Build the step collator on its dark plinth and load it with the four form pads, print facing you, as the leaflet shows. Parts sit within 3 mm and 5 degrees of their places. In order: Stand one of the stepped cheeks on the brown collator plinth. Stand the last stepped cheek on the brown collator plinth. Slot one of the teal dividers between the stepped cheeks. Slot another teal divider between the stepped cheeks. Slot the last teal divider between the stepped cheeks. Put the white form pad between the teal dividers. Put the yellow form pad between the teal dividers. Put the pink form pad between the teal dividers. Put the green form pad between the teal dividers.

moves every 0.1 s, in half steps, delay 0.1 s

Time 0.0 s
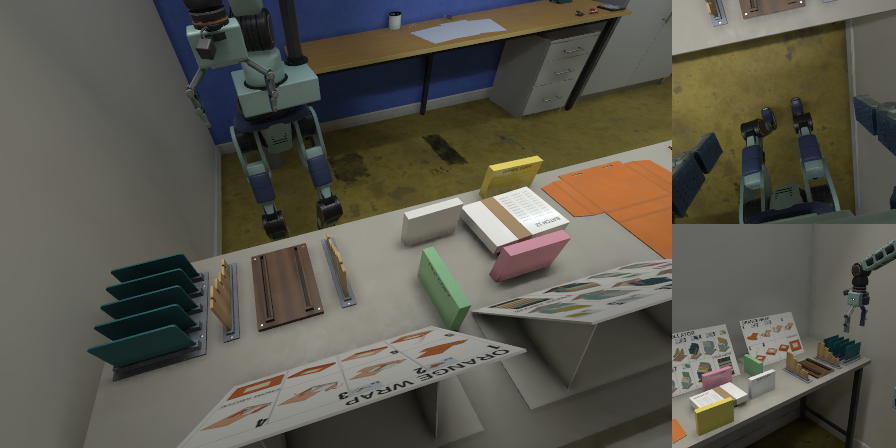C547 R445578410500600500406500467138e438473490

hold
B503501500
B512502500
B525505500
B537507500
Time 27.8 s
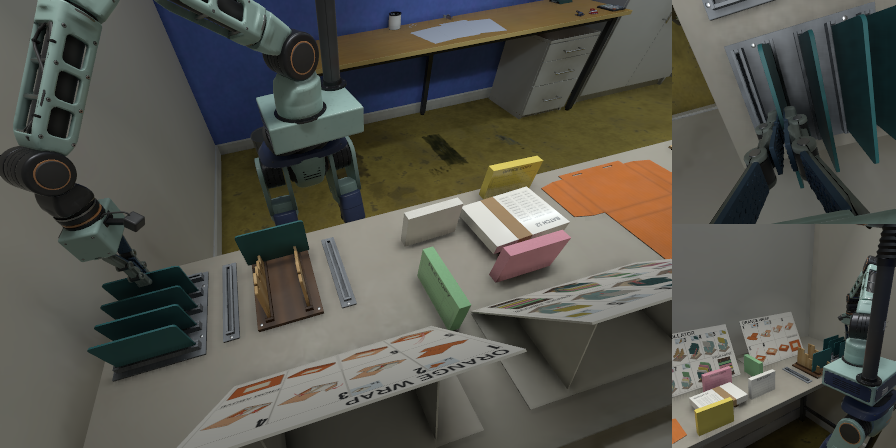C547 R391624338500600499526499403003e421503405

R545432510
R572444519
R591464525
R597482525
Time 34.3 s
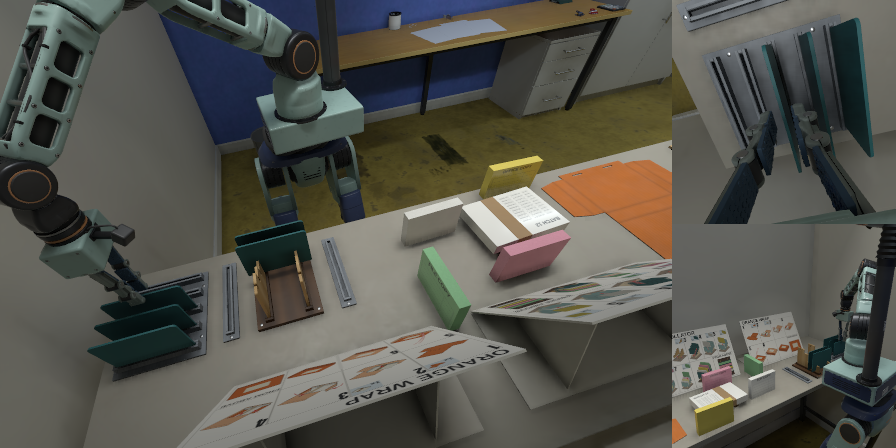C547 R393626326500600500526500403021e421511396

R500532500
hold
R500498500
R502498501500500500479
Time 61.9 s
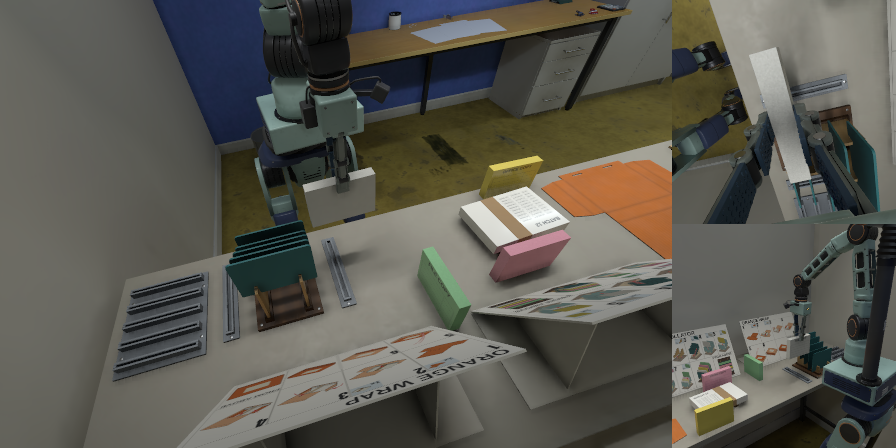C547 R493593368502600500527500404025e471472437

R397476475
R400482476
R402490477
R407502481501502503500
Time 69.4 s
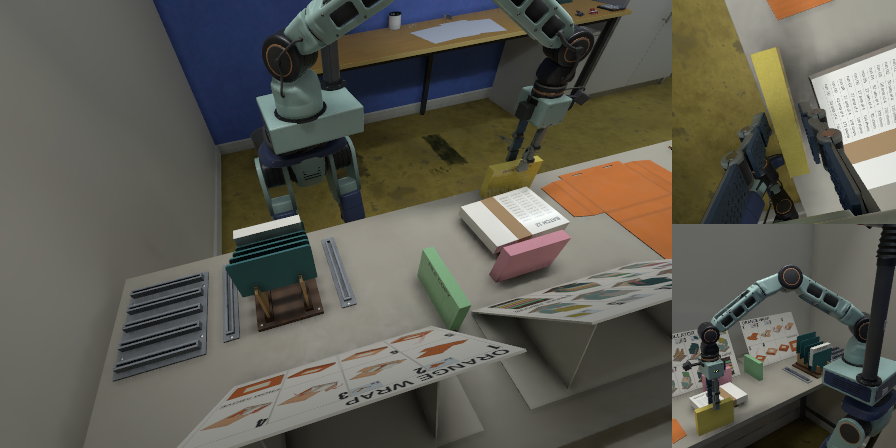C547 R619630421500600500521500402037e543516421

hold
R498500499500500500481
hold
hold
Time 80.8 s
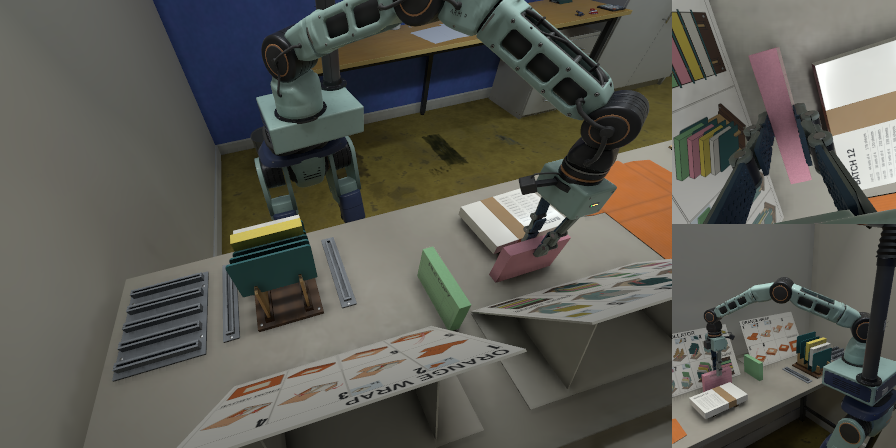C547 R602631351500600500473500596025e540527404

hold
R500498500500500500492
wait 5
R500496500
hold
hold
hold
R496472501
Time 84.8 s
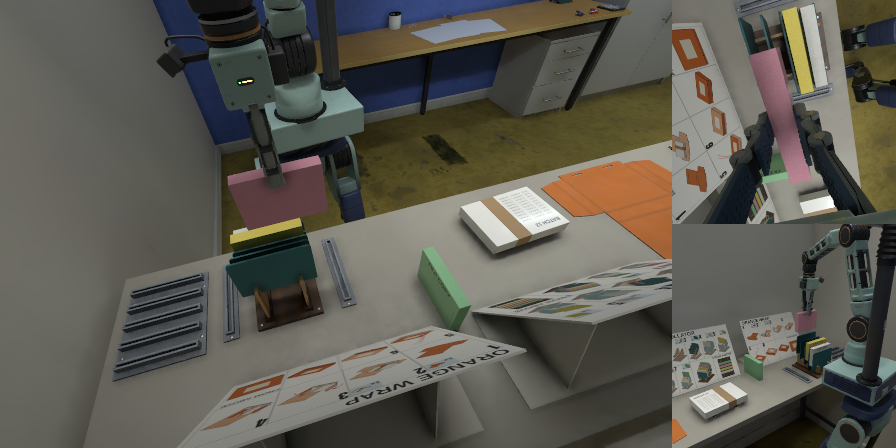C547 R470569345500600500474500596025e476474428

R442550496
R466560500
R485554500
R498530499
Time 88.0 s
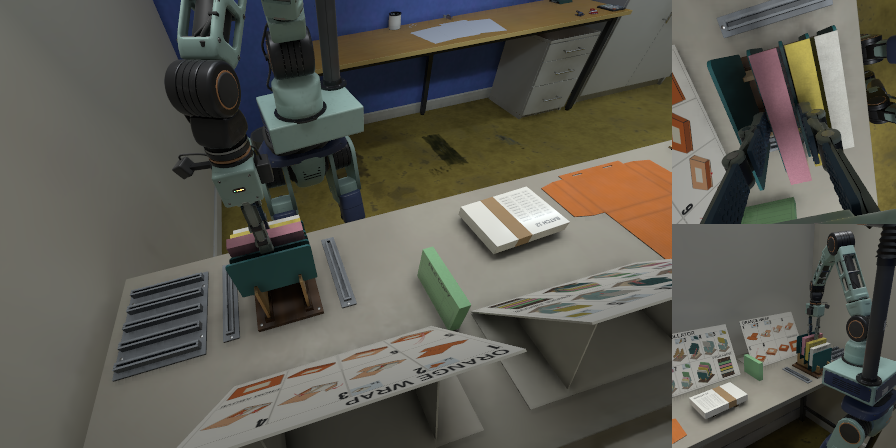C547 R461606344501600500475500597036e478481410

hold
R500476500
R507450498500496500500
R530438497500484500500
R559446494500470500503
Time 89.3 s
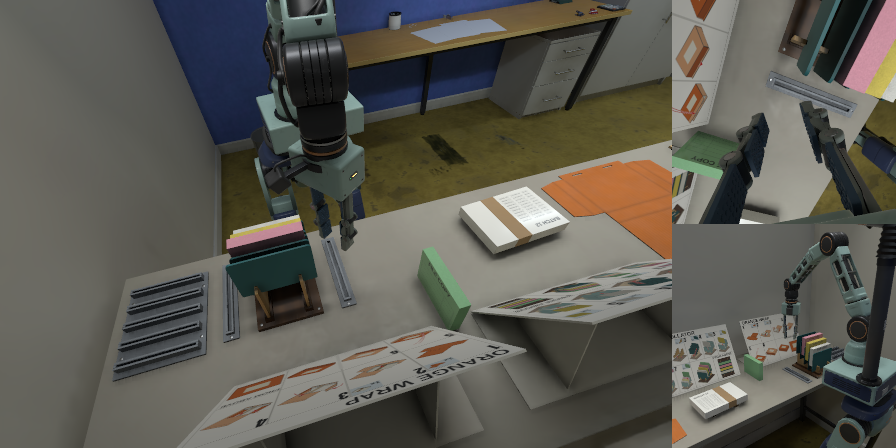C547 R502604339500600500417500555040e489484408

R596534489498452499500
R598534490500452500503
R598536490500450500500
R599538488500450500500
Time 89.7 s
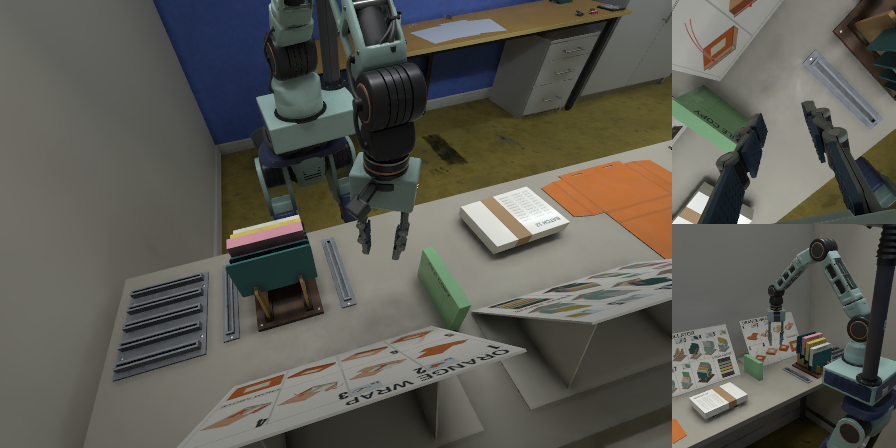C547 R523612336500600500402500521044e497491401

R596536489499450497500
R592534490499452497500
R581528490498458499500
R564524491498468499503
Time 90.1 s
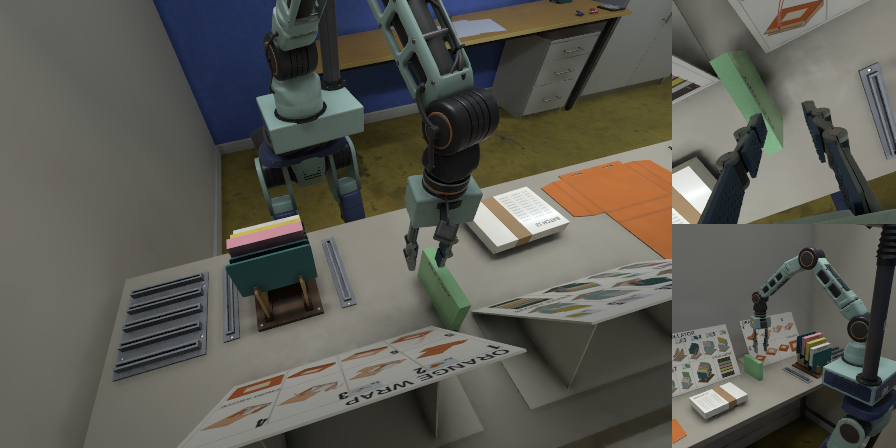C547 R543619334500600500401500484044e506501394

R533512496499484497500
R509504499499494497500
R501498498
hold
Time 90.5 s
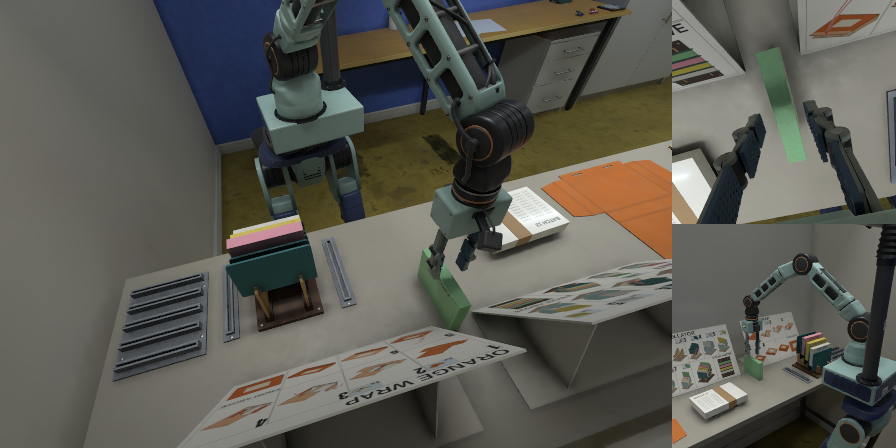C547 R550622333500600500404500473047e508503393

hold
hold
R499514502
R499530502500502500490
R500544500
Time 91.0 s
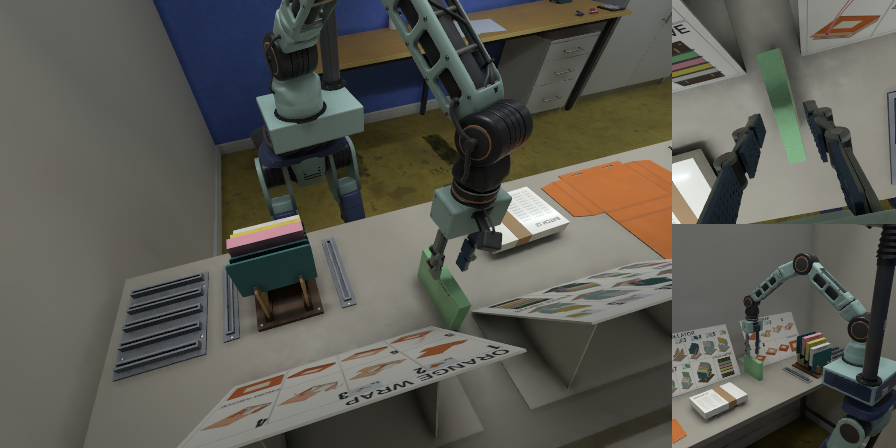C547 R550622333501600499404500473047e508503393

R500546500
R500530500
R500512500
R500500500
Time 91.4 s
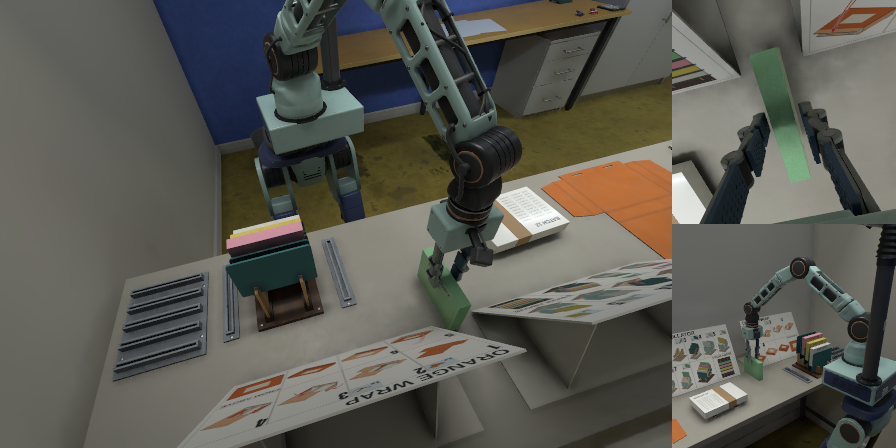C547 R550631333500600500404500474037e510507390

R500500500500500500481
hold
hold
hold
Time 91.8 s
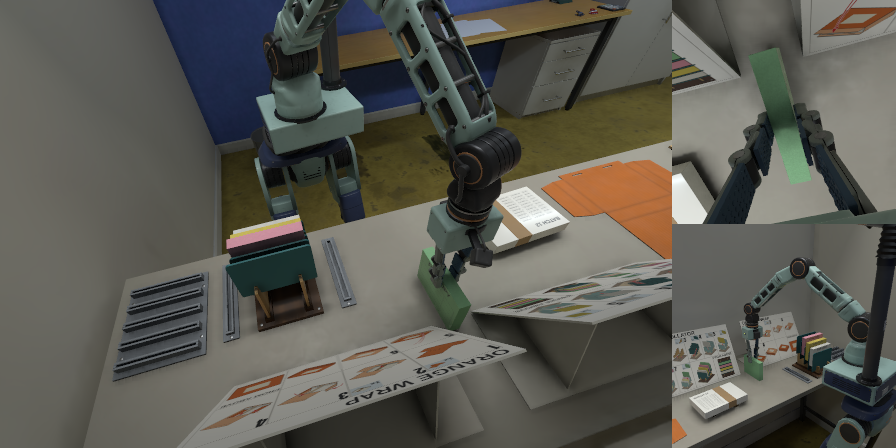C547 R550631333500600500404500474025e510507390

hold
R500498500500500500492
hold
hold
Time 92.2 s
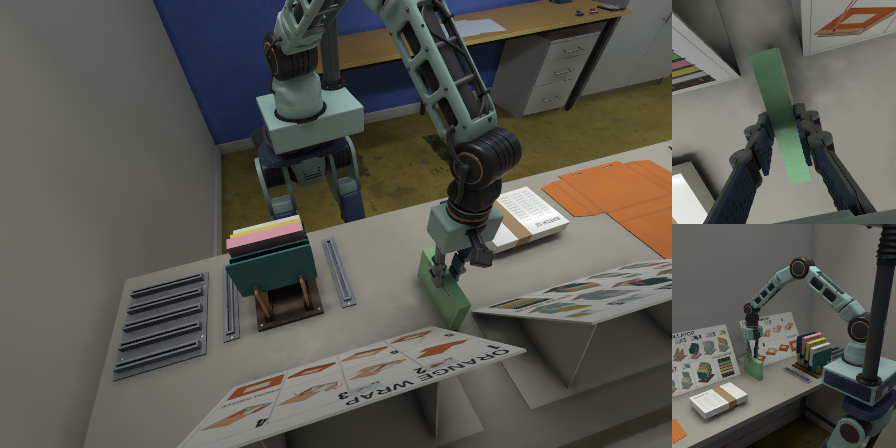C547 R550631333500600500404500474025e510507390

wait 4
R499466502500508500500
R497434501500518500500
R491406501500530500500
R483396501500538500500
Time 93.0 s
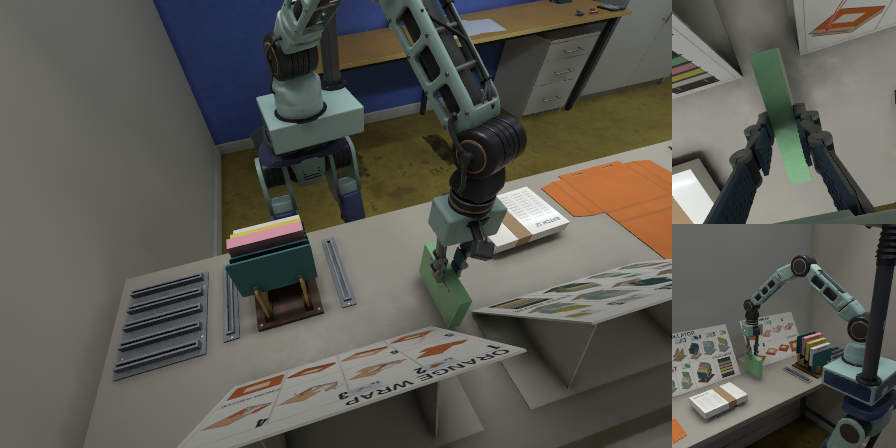C547 R549622333500600500402500483025e508501395

R470394501500542500500
R458398501500546500500
R443408501502546501500
R432414501502548501500
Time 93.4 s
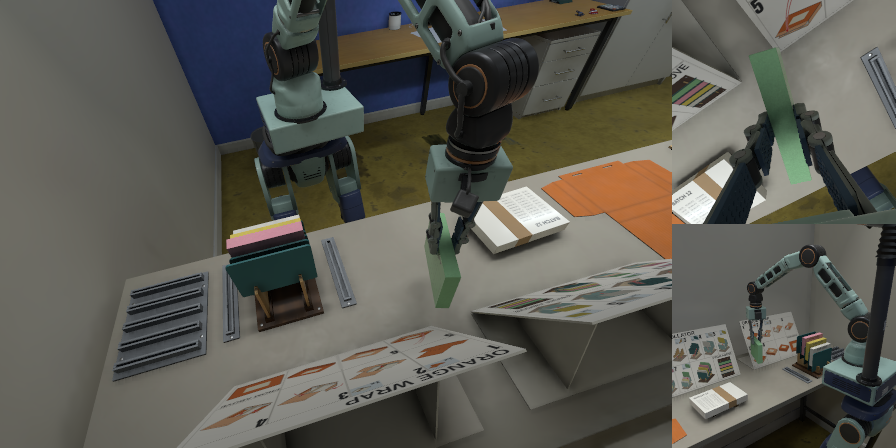C547 R542600333500600499401501516025e502491404

R419428503500546500500
R410440505500544500500
R402452504502542501500
R394462502501542503500
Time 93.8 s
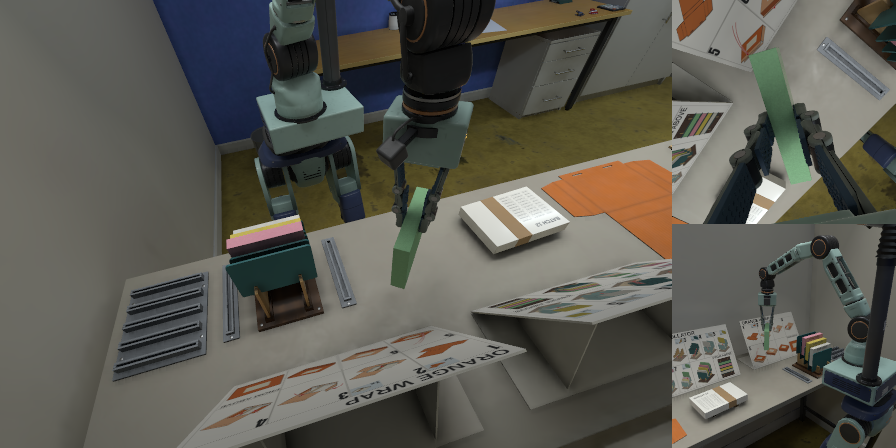C547 R524585334501600500412501548025e493483411

R394472502499538502500
R396476504500536500500
R394476504502538501500
R394476504501538503500
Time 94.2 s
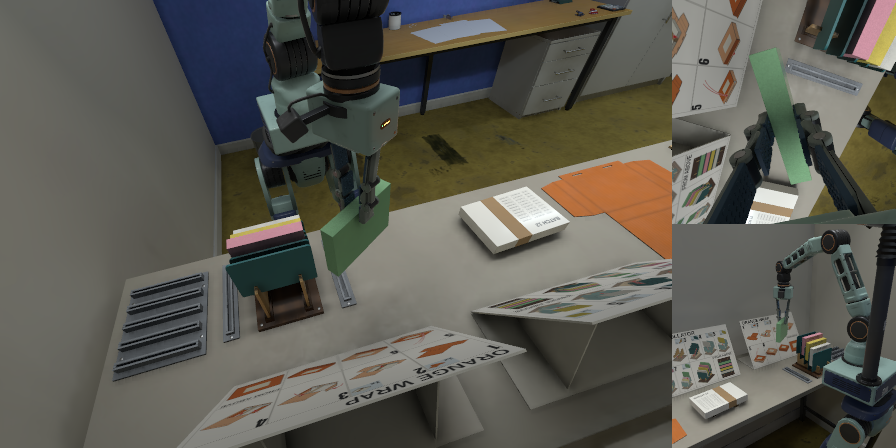C547 R501579335501600500430501572025e485479416

R392478503499536502500
R396480504500536500500
R400484504500536500500
R406490503501536503500
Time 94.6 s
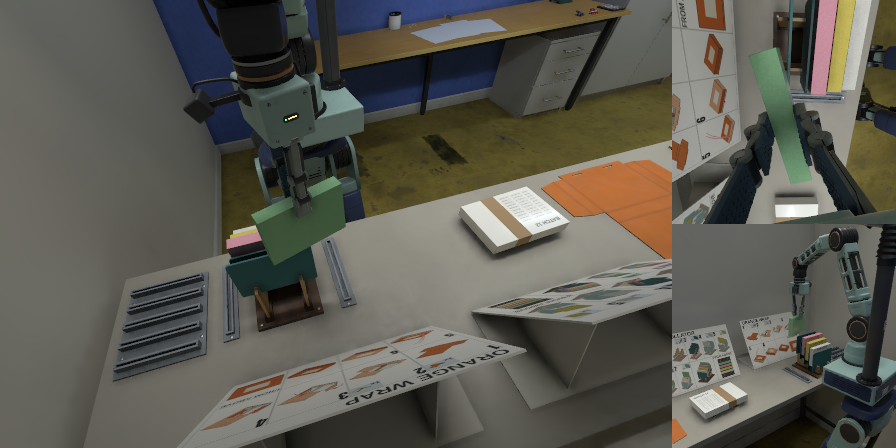C547 R478575336501600500453500588025e479477419

R425504503501532503500
R451514501499526502500
R477512501500516500500
hold
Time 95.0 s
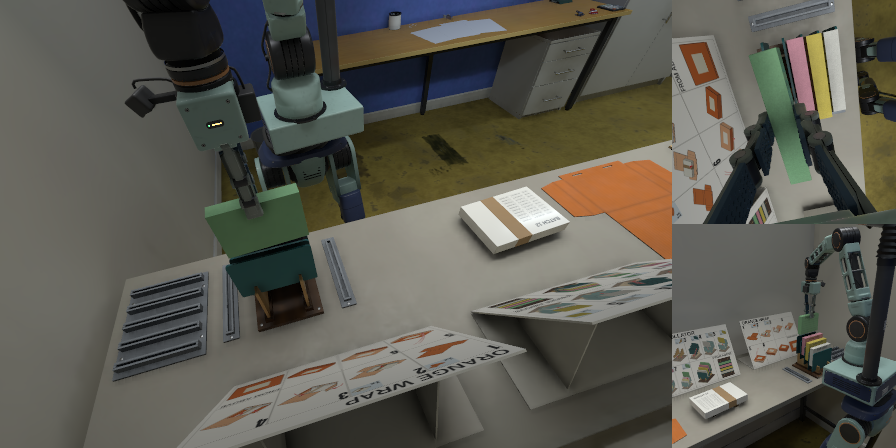C547 R464577336500600500474500597025e477477417

R500498500
hold
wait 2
R500498500
hold
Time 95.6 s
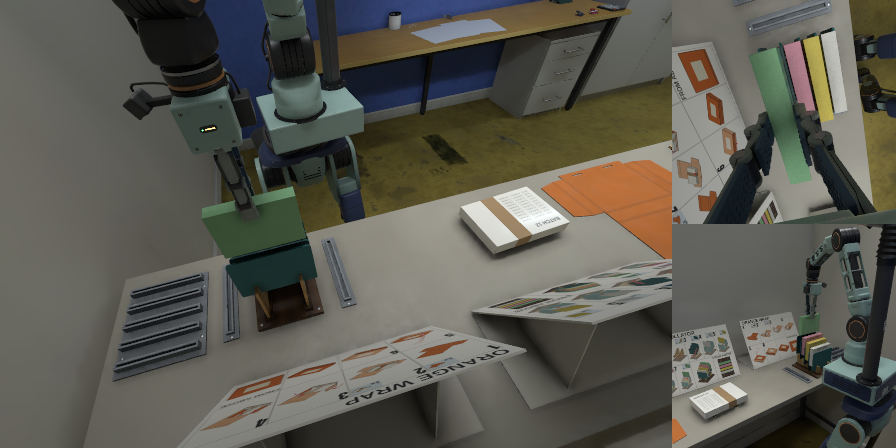C547 R463577336500600500475500597025e477477417

hold
R500506500
R500516500
R500520500
R499520502
R501520498
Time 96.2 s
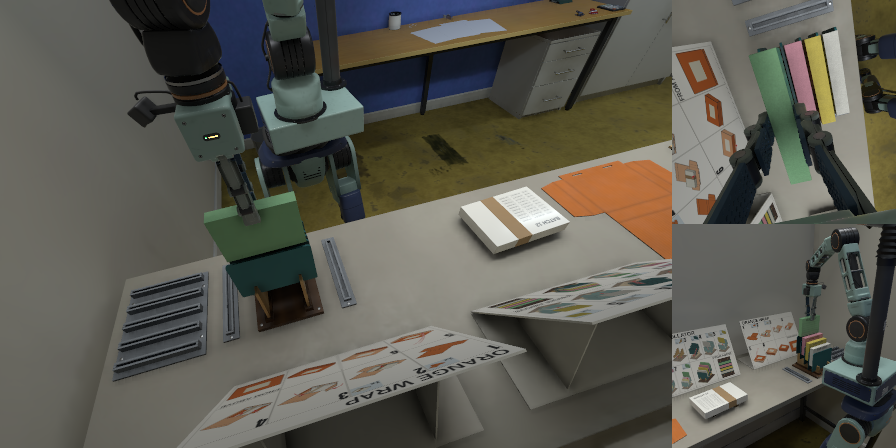C547 R463580336500600500475500597025e478478416

R501524496
R501534496
R500544500
R499556502
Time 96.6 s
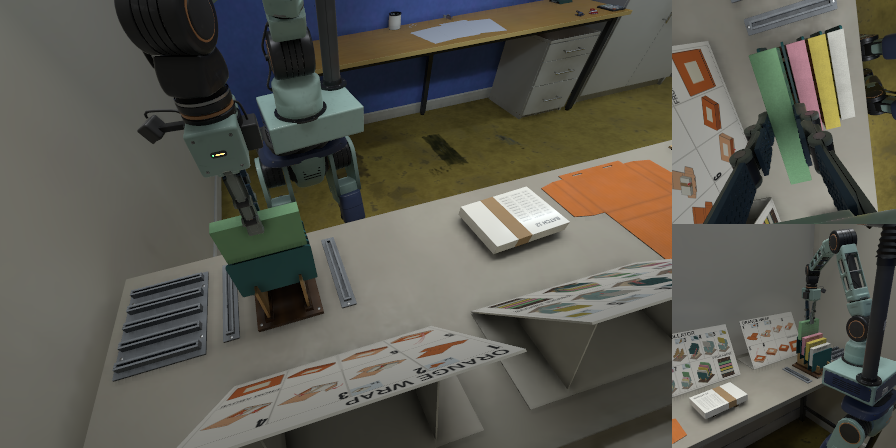C547 R464587335500600500475500597025e478480412

R499560502
R499552502
R501532503
R501512503
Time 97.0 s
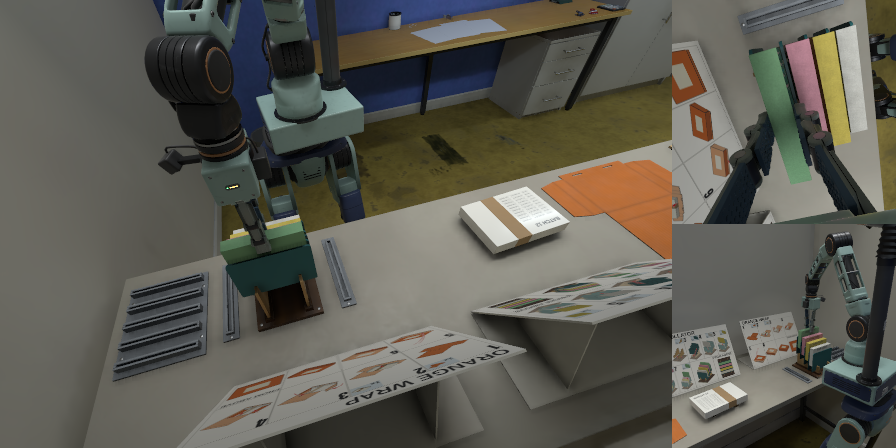C547 R463599336500600501475500597025e479482408

R500502500
hold
hold
R500502500500500500511
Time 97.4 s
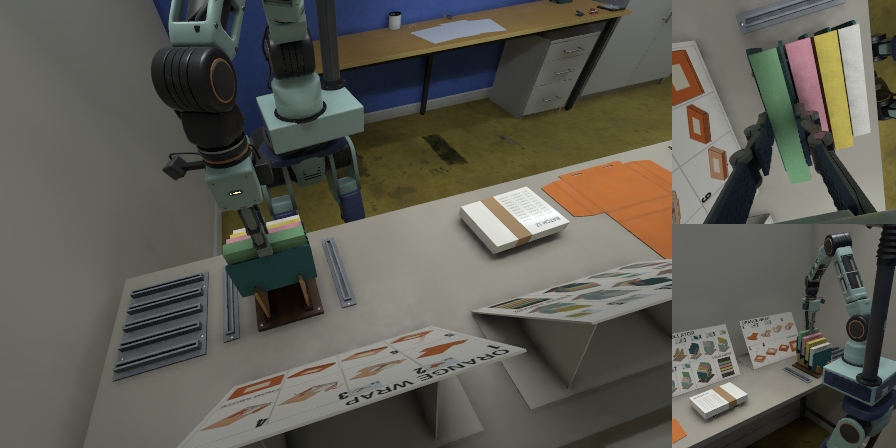C547 R464600336500600501475500597025e479482407

hold
hold
hold
hold
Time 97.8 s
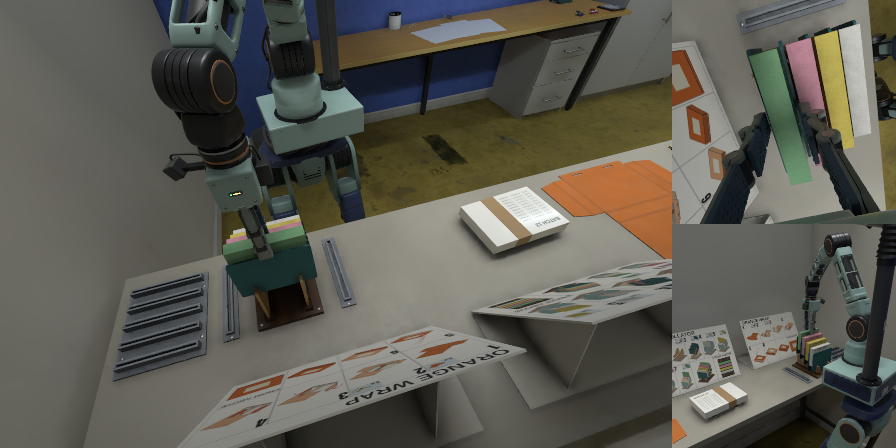C547 R463600336500600501475500597036e479483407

hold
R500476500
R499450504
R497430516
R491424533
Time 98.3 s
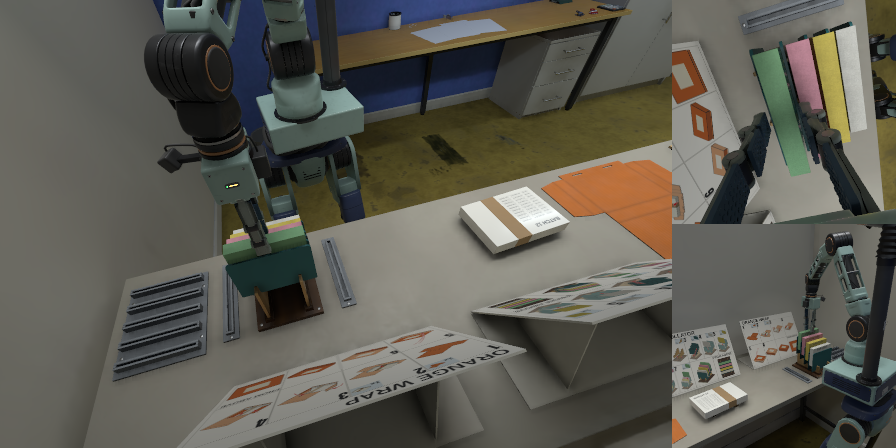C547 R463593337500600500475500597036e478479413

R485434554
R482452568
R485472560
R488484544
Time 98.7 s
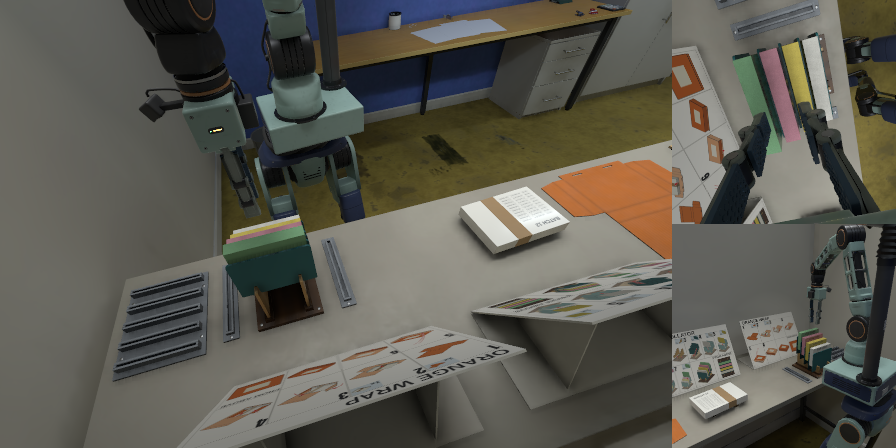C547 R460580348500600500475500597036e475473428

R493494523
hold
hold
hold
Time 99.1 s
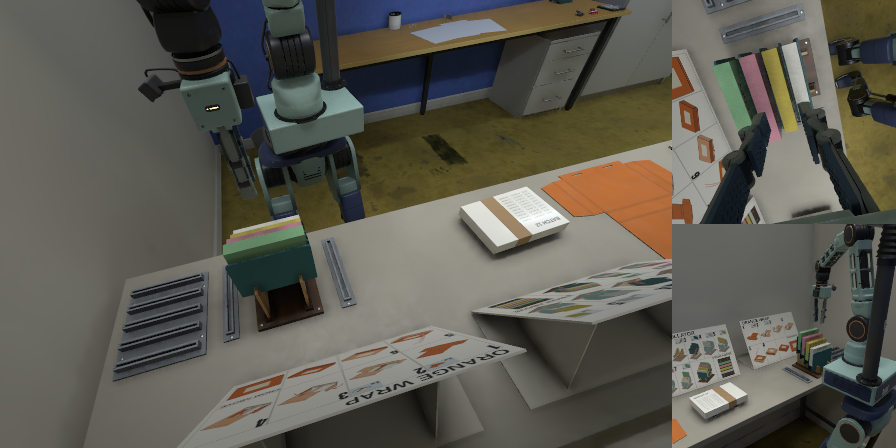C547 R459579353500600500475500597036e474473431

hold
hold
hold
hold
